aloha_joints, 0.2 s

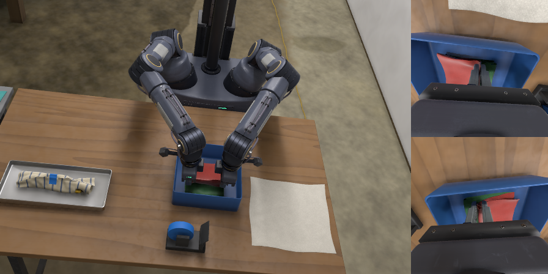R joints 1 70 39 49 -51 85 -57, 612 -62 48, -11 5 -99, -99 -1 11, 12. L joints -7 66 19 50 -32 79 -63, 611 58 48, -10 -5 -99, 99 0 -10, 4. Torso joints 415. Base. Camera 1533 -121 1248, -68 7 -73, -3 99 12
[-0.123, 1.147, 0.323, 0.868, -0.561, 1.383, -1.091, 0.03, 0.013, 1.214, 0.689, 0.863, -0.889, 1.490, -0.990, 0.11, 0.415, 0.000, 0.000, 0.000]

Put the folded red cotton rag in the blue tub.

[-0.125, 1.155, 0.323, 0.849, -0.561, 1.392, -1.097, 0.13, 0.008, 1.221, 0.688, 0.844, -0.889, 1.497, -0.998, 0.24, 0.415, 0.000, 0.000, 0.000]
